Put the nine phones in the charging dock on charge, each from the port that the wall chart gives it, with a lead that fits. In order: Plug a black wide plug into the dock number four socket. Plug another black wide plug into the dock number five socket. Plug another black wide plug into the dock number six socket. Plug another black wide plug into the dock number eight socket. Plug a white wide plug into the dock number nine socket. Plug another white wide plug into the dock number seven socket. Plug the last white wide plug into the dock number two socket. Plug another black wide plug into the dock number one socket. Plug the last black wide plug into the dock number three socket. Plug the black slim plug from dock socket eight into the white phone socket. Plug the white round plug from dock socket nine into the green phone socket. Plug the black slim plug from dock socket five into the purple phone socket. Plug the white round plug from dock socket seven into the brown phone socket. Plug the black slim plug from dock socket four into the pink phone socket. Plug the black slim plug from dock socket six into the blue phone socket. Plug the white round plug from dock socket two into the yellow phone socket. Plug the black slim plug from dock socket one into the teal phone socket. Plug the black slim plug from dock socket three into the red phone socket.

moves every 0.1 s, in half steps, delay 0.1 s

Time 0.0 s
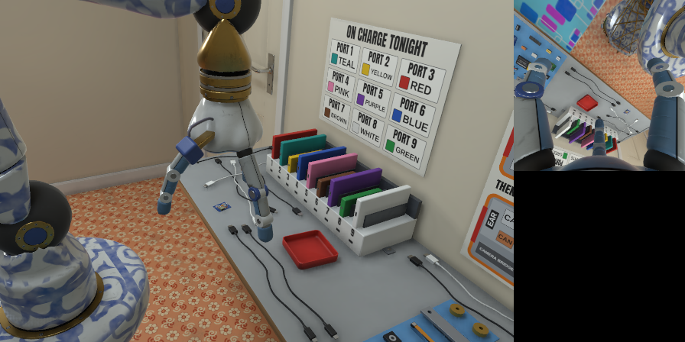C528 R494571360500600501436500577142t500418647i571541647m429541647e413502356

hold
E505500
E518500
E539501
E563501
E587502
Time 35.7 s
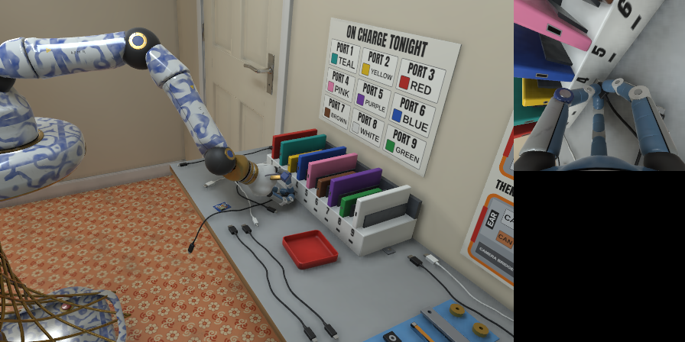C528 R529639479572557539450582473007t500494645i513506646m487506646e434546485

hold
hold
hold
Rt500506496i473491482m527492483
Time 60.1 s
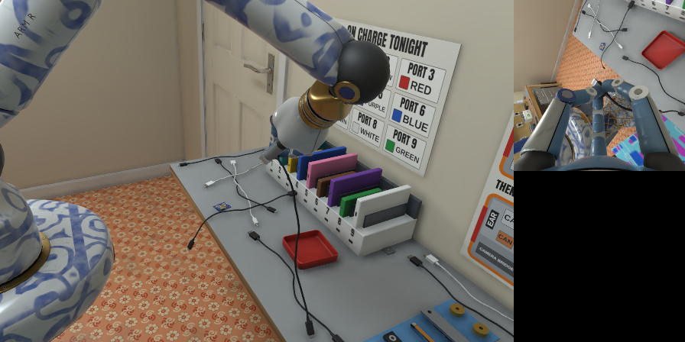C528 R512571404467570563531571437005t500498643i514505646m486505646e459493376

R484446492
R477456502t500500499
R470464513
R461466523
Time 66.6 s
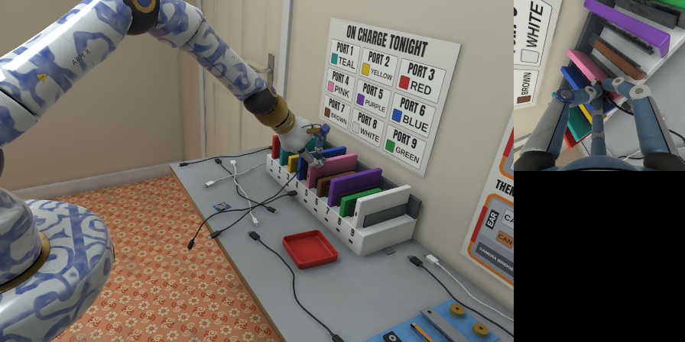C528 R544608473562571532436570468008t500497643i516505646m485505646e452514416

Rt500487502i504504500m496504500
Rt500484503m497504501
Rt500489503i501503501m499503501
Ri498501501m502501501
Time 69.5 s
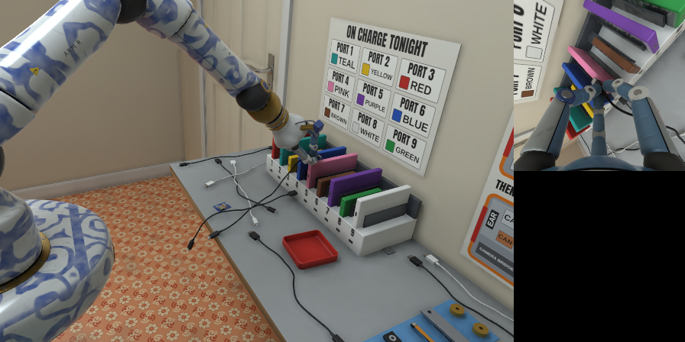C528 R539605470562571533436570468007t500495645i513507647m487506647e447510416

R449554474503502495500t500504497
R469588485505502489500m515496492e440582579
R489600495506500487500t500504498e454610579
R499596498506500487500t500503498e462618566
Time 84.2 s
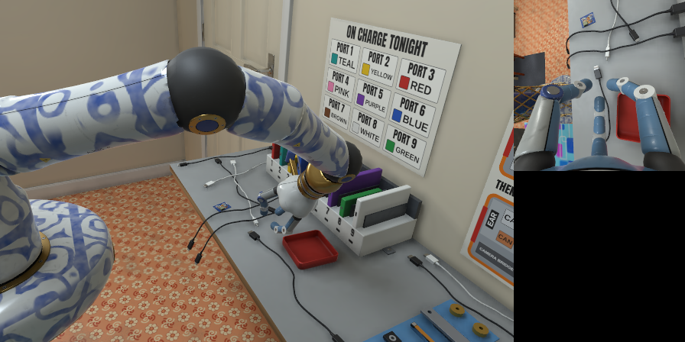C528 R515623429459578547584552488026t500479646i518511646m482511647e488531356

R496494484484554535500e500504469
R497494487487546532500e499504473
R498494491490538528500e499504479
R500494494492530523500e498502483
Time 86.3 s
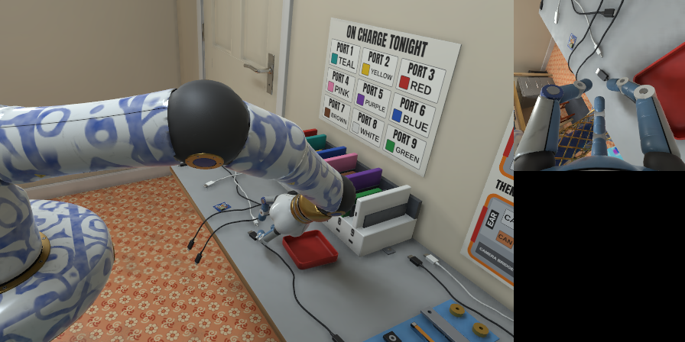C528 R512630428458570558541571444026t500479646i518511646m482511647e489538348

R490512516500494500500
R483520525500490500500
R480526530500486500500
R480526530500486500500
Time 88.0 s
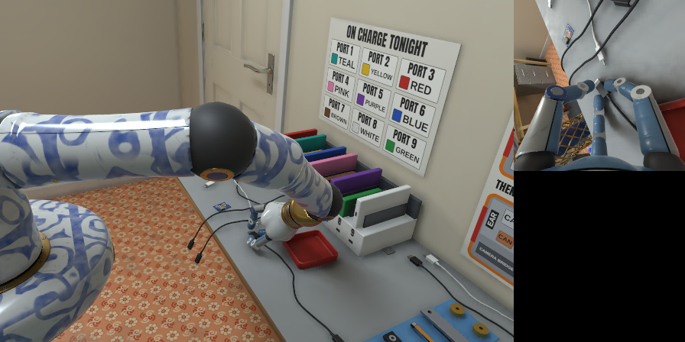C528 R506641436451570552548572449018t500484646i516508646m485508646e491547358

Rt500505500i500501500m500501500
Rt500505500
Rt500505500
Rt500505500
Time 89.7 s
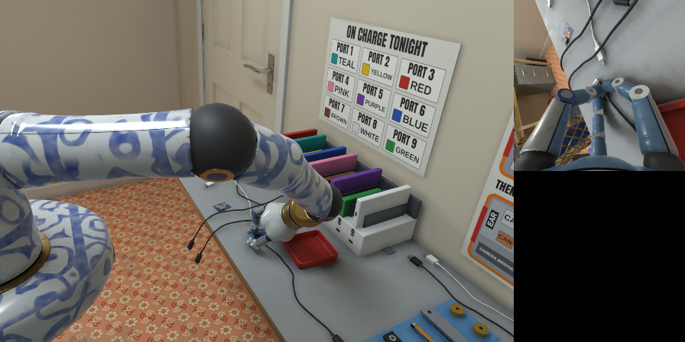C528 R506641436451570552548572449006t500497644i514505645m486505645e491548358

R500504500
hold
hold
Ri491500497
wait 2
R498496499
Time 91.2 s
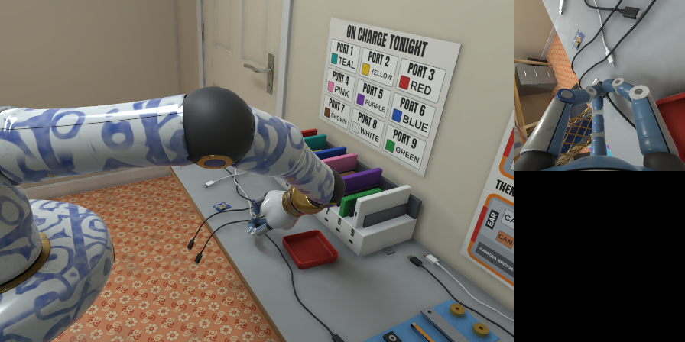C528 R506632436451570552548571449006t500497644i514506646m486505645e490542356

hold
R500500500
hold
R500498500
R502486492500502500500
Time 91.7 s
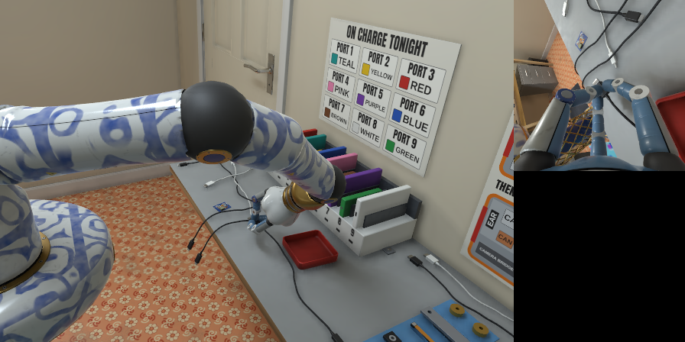C528 R506631436451570552548572449006t500497644i514506646m486505645e490540356

R506472485500504500500
R509458480500506500500i491498496
R510452478500508500500
R511444474500508500500
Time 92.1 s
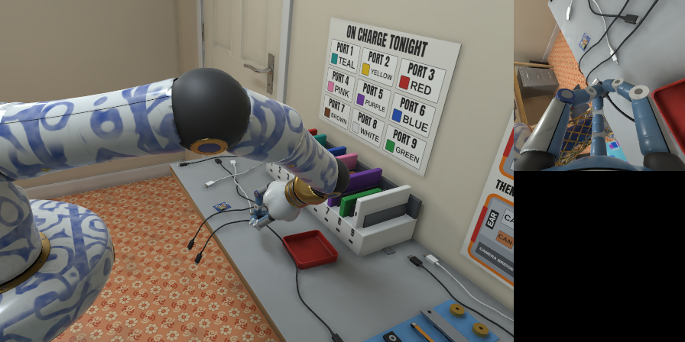C528 R507624433453570554547571448006t500497644i514505646m486505645e489536353

R512438470500510500500i490499496m509500497
R516426465500510500500
R519414460499512502500e473448462
R523408452499512502500m509498496
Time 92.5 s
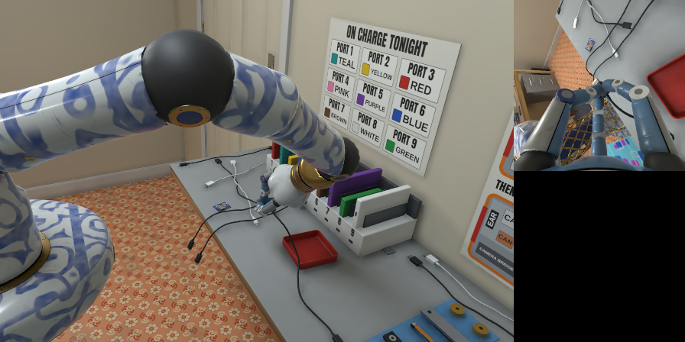C528 R510610427457570557543571444006t500497643i514506646m486506646e485525347

R525408446500512500500i492498496m508497496
R525408445502510501500
R528410441501508502500
R530412440499506502500
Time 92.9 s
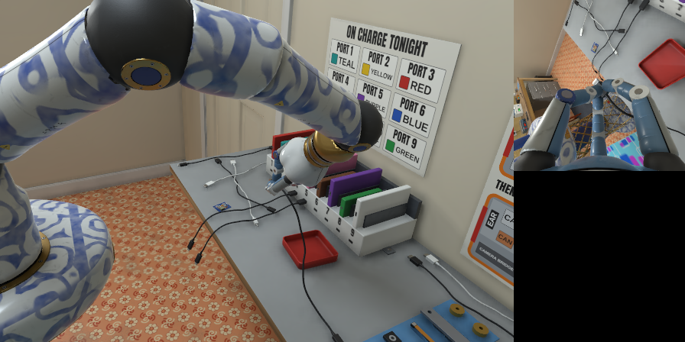C528 R516590415463570560538571441006t500497643i514505645m486505645e478514339

R530412440500506500500m508499497e479478478
R531414436
R530418435501502502500
R515426452501502502500
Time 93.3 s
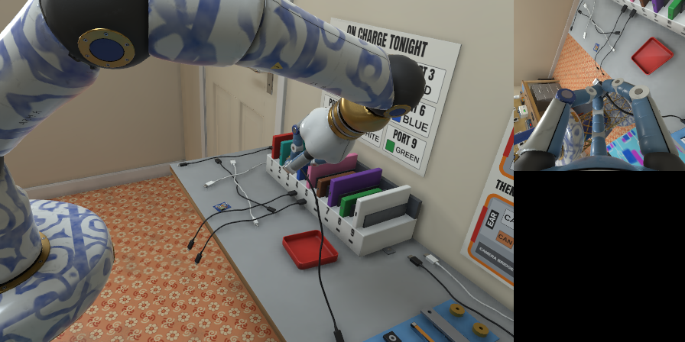C528 R523572402465571562536571439006t500497643i514505645m486505646e472508335

R495436472499502502500
R479448486
R472458497
R465464507500500500500
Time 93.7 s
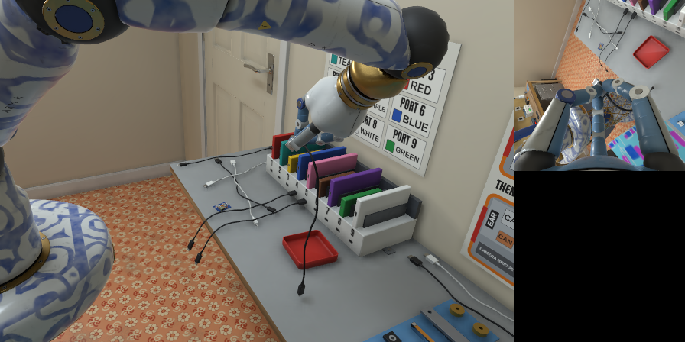C528 R521559396466570562534571438006t500497643i514505645m486505646e467503333

R454468517500502500500
R436476533
R423484548i492499497e445452506
R414492560502500501500e443454512
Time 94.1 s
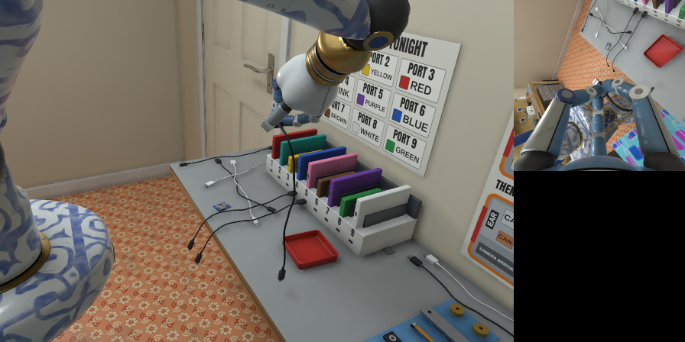C528 R510554401466571562534571438006t500497643i514505645m486505646e458494334

R411498563502502501500e441456521
R408500567e440458530
R410502567e441460534
R412506568499504502500m509499497e443464537
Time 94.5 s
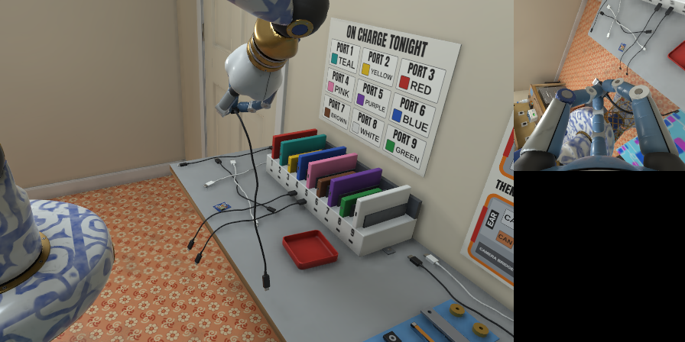C528 R491554415467570563533571438006t500497643i514505646m486506646e445484338

R417514565499508502500e443470537
R433526557500512500500m509499496
R450536547502516501500m509498496
R463544540502520501500
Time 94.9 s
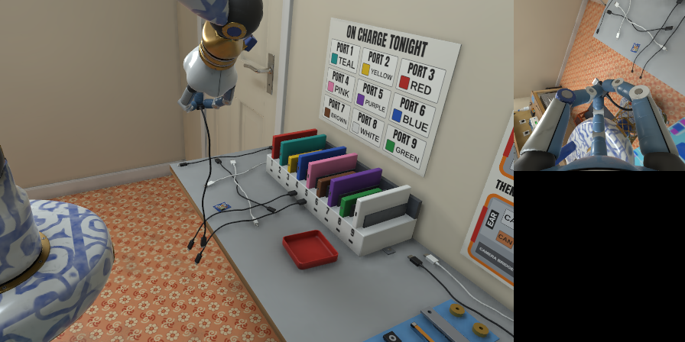C528 R475558427471571564528571435006t500497643i514505646m487506646e434477346

R468544535500522500500
R480528522
R494510509501506498500
R502500501
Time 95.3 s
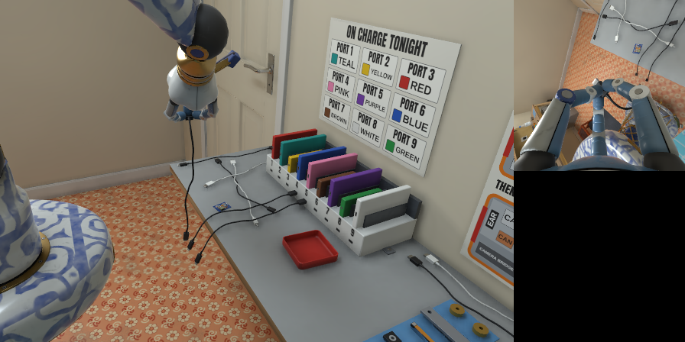C528 R469566433479571567520571432006t500497643i514505646m487506646e429476350

hold
hold
hold
hold
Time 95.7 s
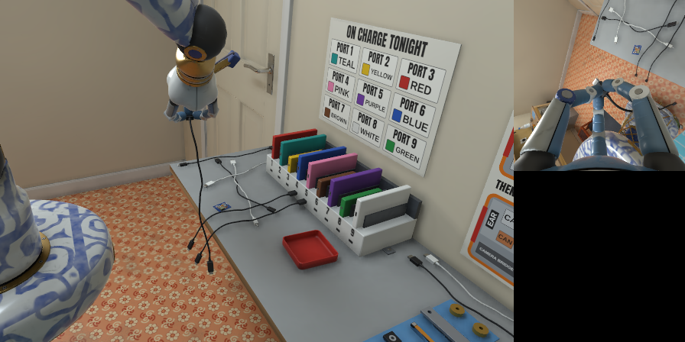C528 R469566433480571568520571432006t500497643i514505646m487506646e429475350

R497524512500512500500
R498550522500526500500
R510562523500536500500
R526560517500538500500
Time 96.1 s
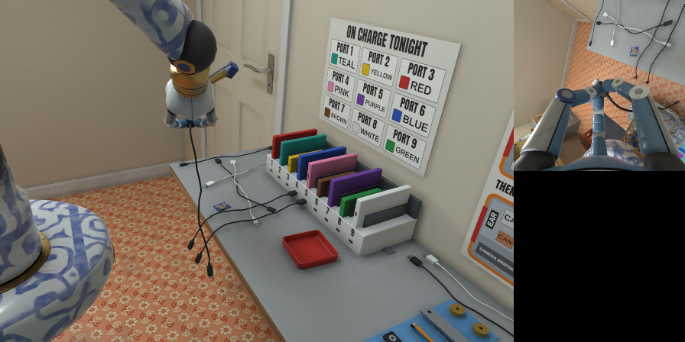C528 R470572436488571570512571430006t500497643i514505646m487506646e431476349

R536556512500540500500
R543552511500542500500
R548546513498542499500
R552542514498540499500
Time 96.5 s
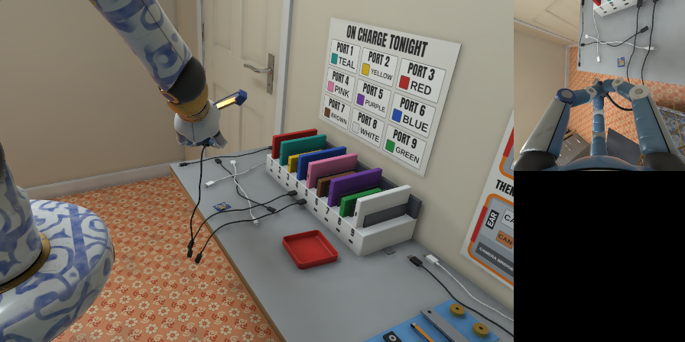C528 R478584439507571571491571430006t500497643i514505646m487506646e444482344

R556534515499540498500e607596441
R562526514499542498500e593592462
R569522520501542498500
R574524524500540500500
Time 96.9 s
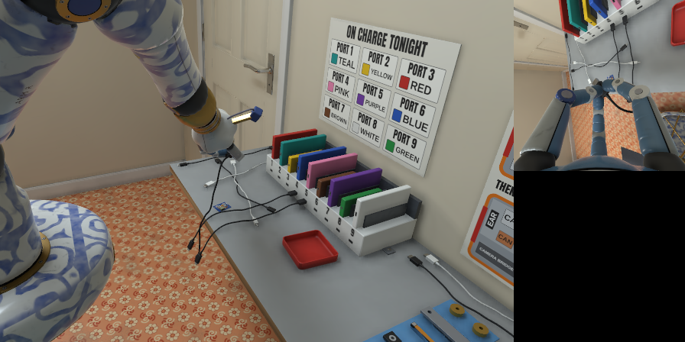C528 R491591442527571565472570434006t500497643i514505646m487506646e464499335

R578526525500538500500
R582526526499538498500
R585526529499536498500
R587526529501534498500
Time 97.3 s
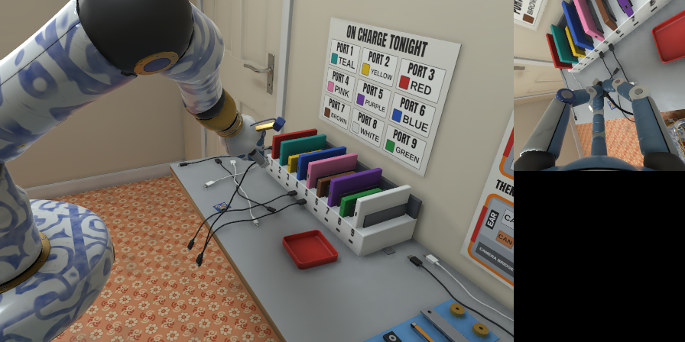C528 R508596448543571555456570444006t500497643i514505646m487506646e476510341

R591528532501534498500
R595530533501532498500e533550563
R592530535501528498500e529552562
R585528531501526498500e523548560
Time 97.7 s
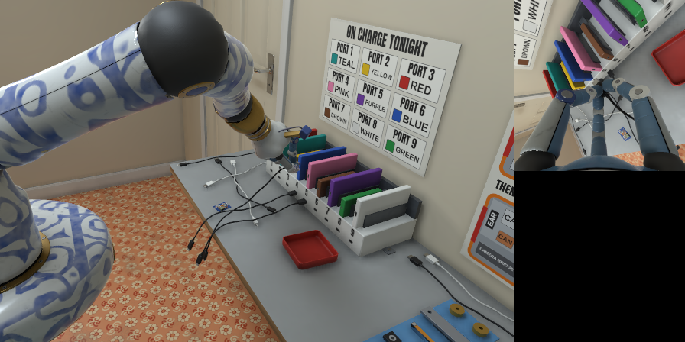C528 R528602455554571544444570456006t500497643i514505646m487506646e483520353

R571528527499522498500e517544554
R560530522498518499500
R551524520501514498500
R543518516501512498500
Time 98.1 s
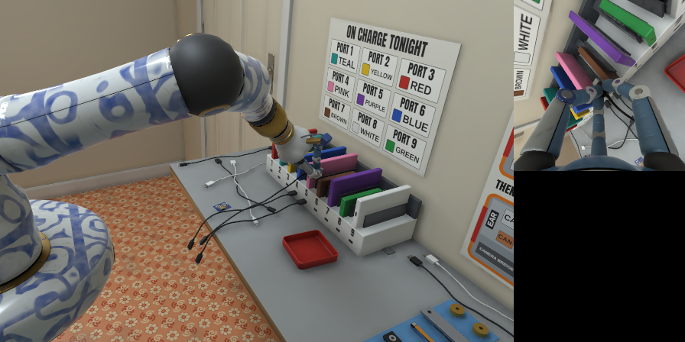C528 R542608460560572536438569463006t500497643i514505646m487506646e487529365

R534514513501510498500
R525512509i491500496
R515510506501504498500
R506510502
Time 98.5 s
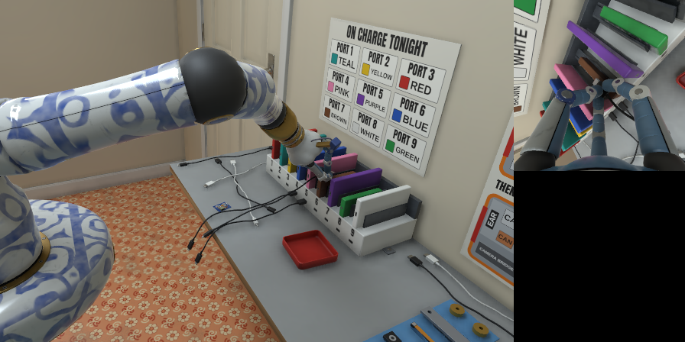C528 R549611462562571532437570467006t500497643i514506646m487506646e488534371

R501508502i492498496m508497496
R500508500
R500506500i492498497
R500506500m508498497
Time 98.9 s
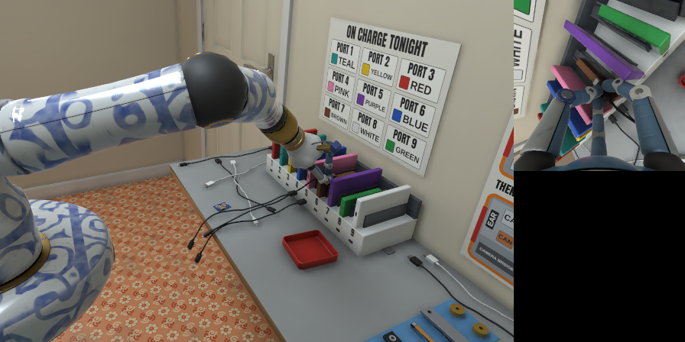C528 R550613463563571532437570468005t500497643i514505645m486505646e488536372

hold
hold
Rm508499497
hold
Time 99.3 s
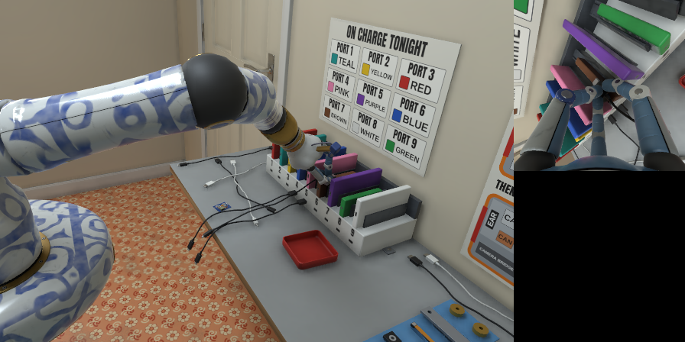C528 R550614463563571532437570468006t500497643i514505645m486505646e488536372

Ri494499498m506499498
Ri498500499m502500499
Rt500499500i501500500m499500500
Rt500498500i501501500m499501500
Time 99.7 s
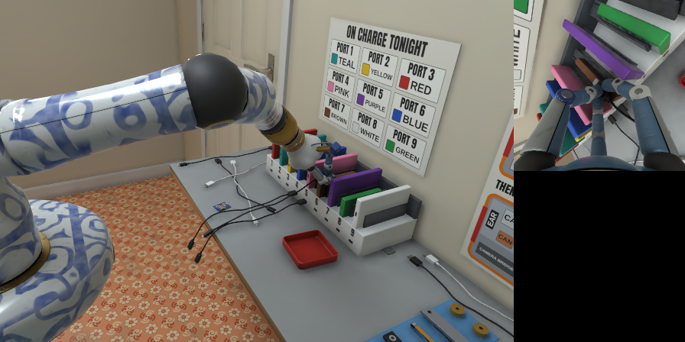C528 R550614463563571532437570468006t500497643i515505646m486505646e488536372

Rt500498500i501501500m499501500
Rt500497500i502502500m498502500
Rt500492501i505504500m496504500
Rt500489502i506506501m495505501
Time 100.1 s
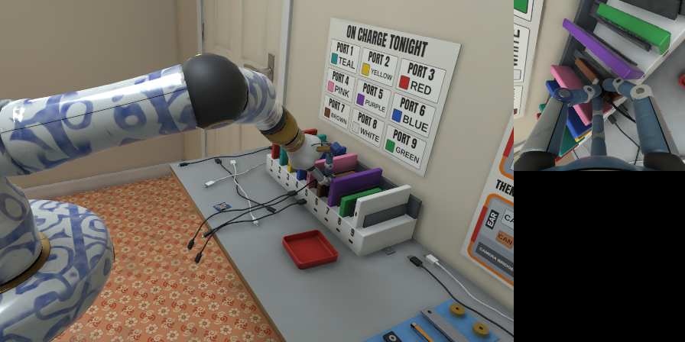C528 R550614463563571532437570468011t500494643i516506645m484506646e488536372

Rt500490502i506507501m495505501
Rt500493502i506506502m495505501
Ri506505502
R498500499i506503502m496503501
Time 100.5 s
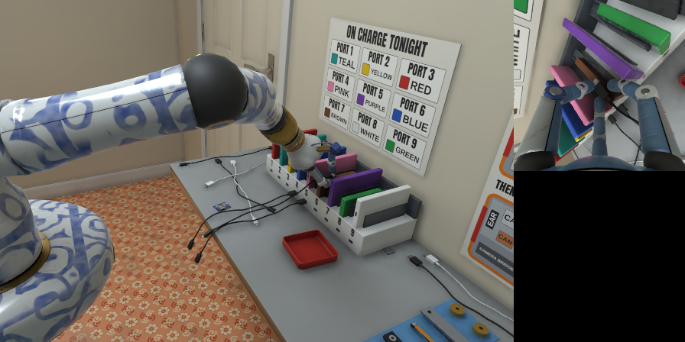C528 R549614463563571532437570468025t500482646i518512646m482512646e488536372

Rt500502500i502500501m499500501
R499500498t500504500i498496500m502497500
Rt500504500i497496500m503497500
Rt500504500i497496500m503497500
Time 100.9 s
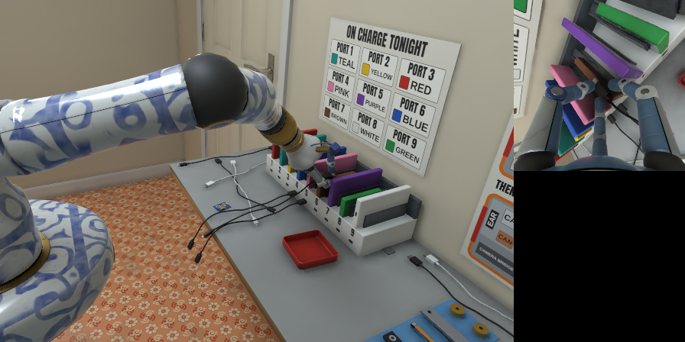C528 R549614462563571532437570468023t500484646i518512647m482511646e488536372

Rt500504500i496497500m503497500
Rt500504500i496497500m504497500
Rt500504500i496497500m504498500
Rt500504500i500500499m500501500
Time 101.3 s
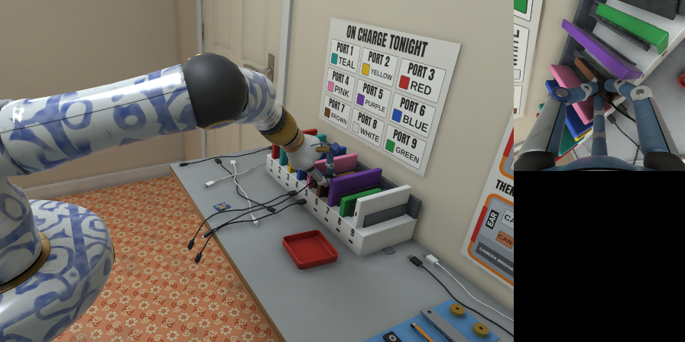C528 R549614462563571532437570468014t500489646i515508647m485508647e488536372

Rt500504500i500501499
Rt500505500
Rt500501499i495498498m505497498
Rt500503497i491494496m509494496
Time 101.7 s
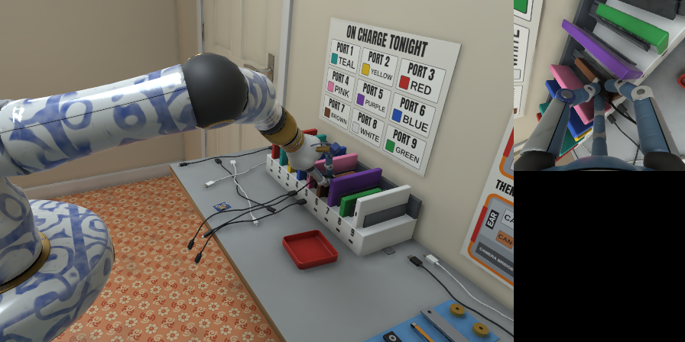C528 R549614462563571532437570468013t500493647i515509647m484509647e488536372

Rt500503497m509495496
Rt500505497i491495496m509496496
Ri490496496m510497496
Rt500506497i489496495m511496495
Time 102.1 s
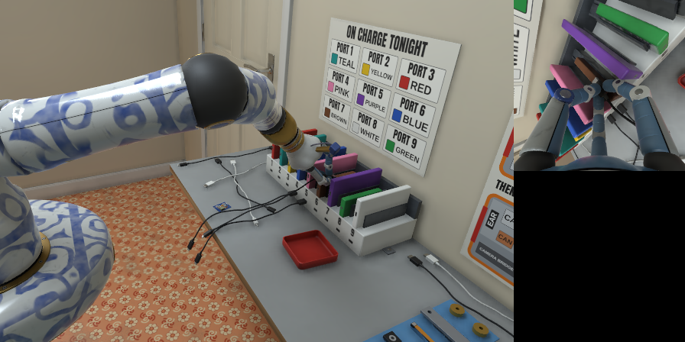C528 R549614462563571532437570468009t500494645i514506646m486507646e488536372

Rt500506497i488496494m512496494
Rt500507497i487495494m513495494
R500496500t500506497
R500492500
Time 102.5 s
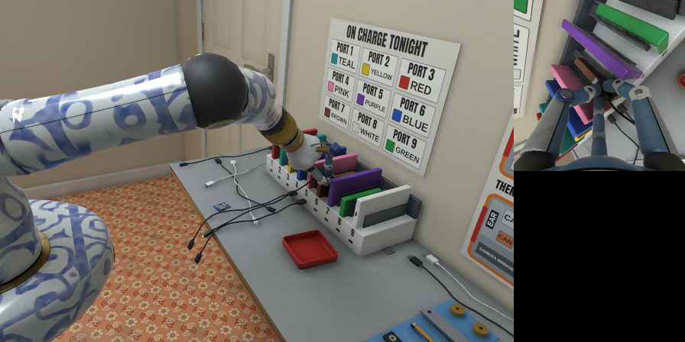C528 R549614462563571532437570468007t500495645i514507646m487506646e488536372

R500486500i486495493
R498482499m513496493
R484488492m514496493
R465496483
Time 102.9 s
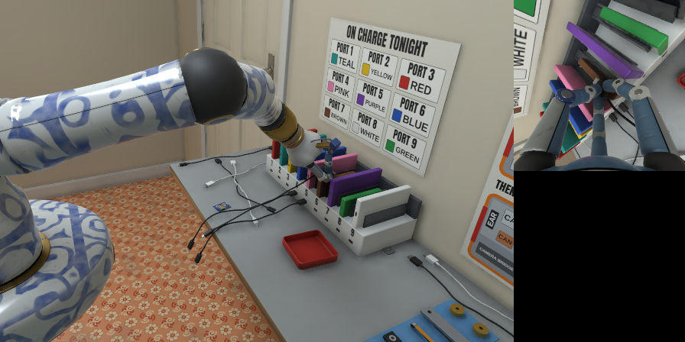C528 R549611462563571532437570468007t500495645i514506646m487506646e488534371

R449502474e499484471
R442510470e500490467
R449540474503500495500t500504498i485496493
R463570482505500489500
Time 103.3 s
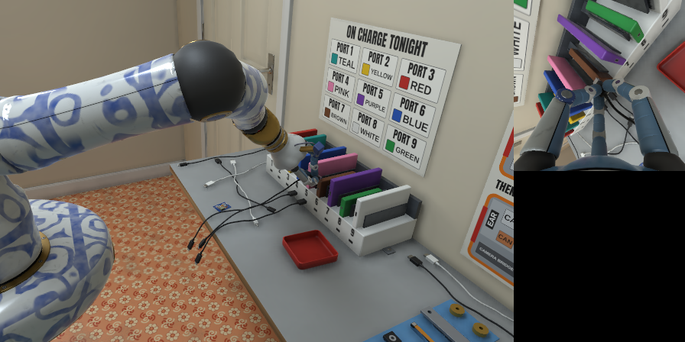C528 R538612457563570532437571468007t500496645i514506646m487507646e487531366

R480584491506500487500
R492582498507500487500
R500570500506500491500
R505558503504500493500
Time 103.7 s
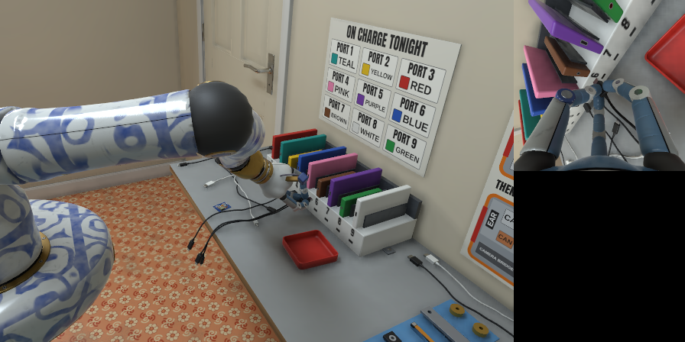C528 R535629455569563535444578472007t500495645i514507646m487507646e490543365

R511544505m514496493
R513536506
R510520503
R504506501
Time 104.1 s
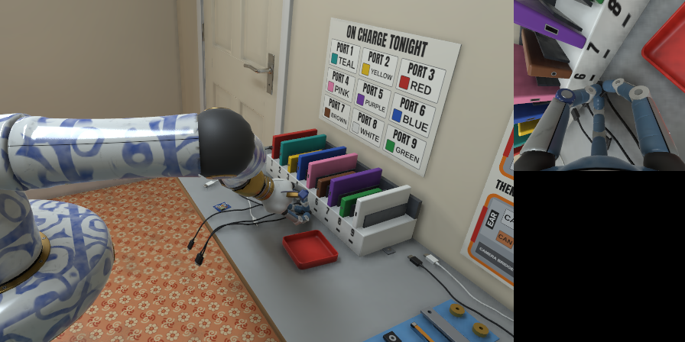C528 R537638456571561536446579473007t500495645i514507646m487507646e491553367

hold
Rt500503498
hold
hold
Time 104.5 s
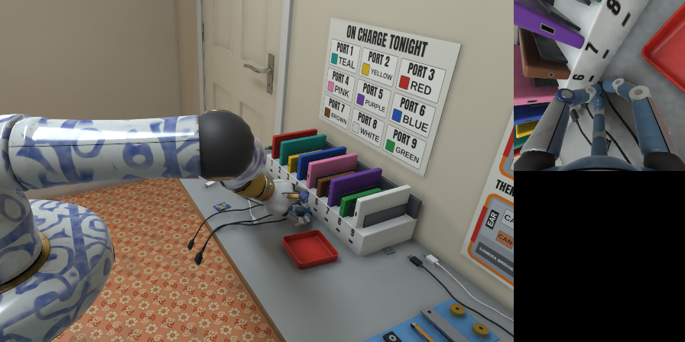C528 R537638456571561536446579473007t500495645i514507646m487507646e491553368

hold
Ri484496492m515496493
Rt500503499
Rm514497493
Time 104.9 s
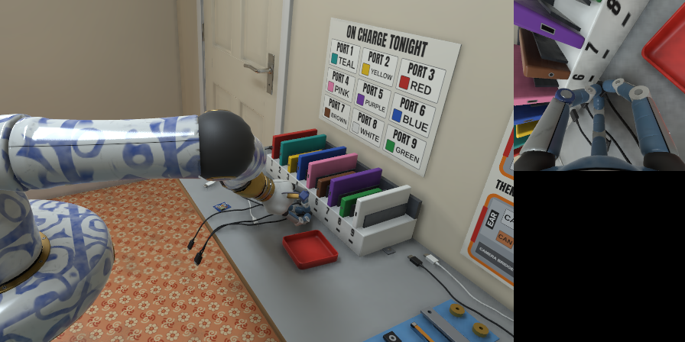C528 R537638456571561536446579473007t500495645i514507646m487507646e491553368

Ri484497492
Rt500504498i482496491m516496492
Rt500505497i481495490m517495491
R501498502501498498500m518495491
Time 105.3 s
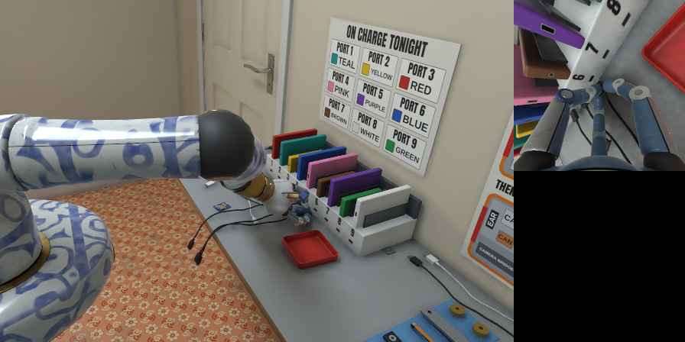C528 R537638456571561536446579473007t500495645i513507646m487507646e491553368

hold
R502498501501498498500t500504498i482495490
R502498501501498496500
R502498501501498496500
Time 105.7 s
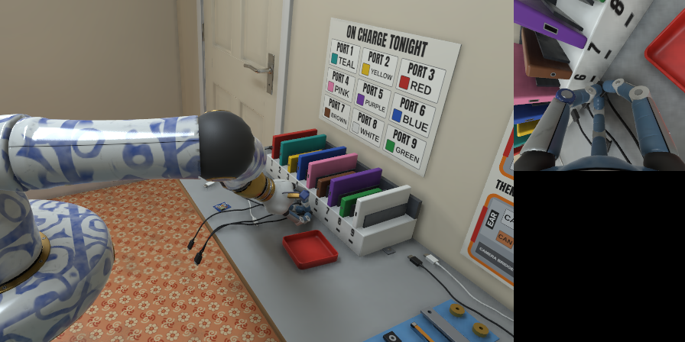C528 R538638457571560537447580473007t500496645i513507646m487507646e491553367

R502498501501498498500m518496491
R502498501501496498500t500503498
R502498501
R502498501501498498500
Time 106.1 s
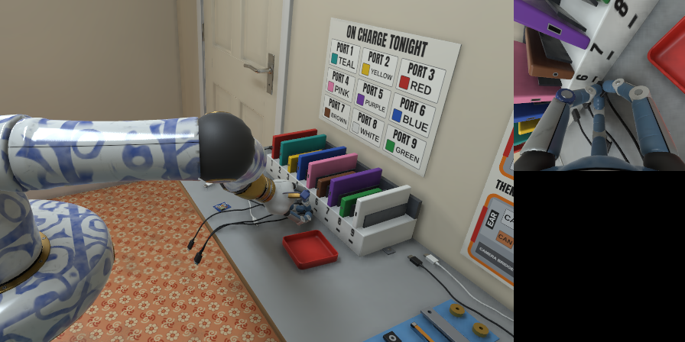C528 R538637457572558539449581472007t500496645i513507646m487507646e491554367

hold
R504500501501500498500t500503499
Ri481496490
hold
